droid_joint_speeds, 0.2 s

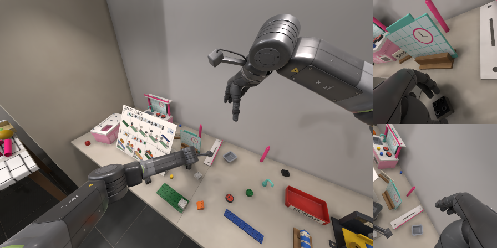R joints 106 38 -73 105 -106 97 -116, 477 -135 1258, 0 0 -100, 100 0 0, 96, tips 15 -12 123, 21 106 124, 4 106 125, -13 107 122, -28 104 102. L joints 58 8 -82 67 23 -70 79, 565 8 833, 0 1 -100, -99 -17 0, 45, tips 15 -17 124, 24 -76 125, 6 -77 125, -10 -41 66, -21 -39 59. Torso joints 377. Base. Camera 81 2 1484, 80 3 -60, 3 -100 0

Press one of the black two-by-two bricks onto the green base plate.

[0.00, 0.00, 0.00, 0.00, 0.00, 0.00, 0.00, 0.00, 0.000, 0.000, 0.000, 0.000, 0.000, 0.000, 0.000, 0.000, 0.000, 0.000, 0.000, 0.000, 0.000, 0.000, 0.000, -0.06, -0.04, -0.01, -0.10, -0.05, 0.08, 0.01, 0.62, 0.000, -0.006, 0.000, 0.000, 0.005, 0.002, 0.000, 0.011, 0.000, 0.000, 0.000, 0.000, 0.000, 0.000, 0.000, 0.000, 0.000, 0.000, 0.00]
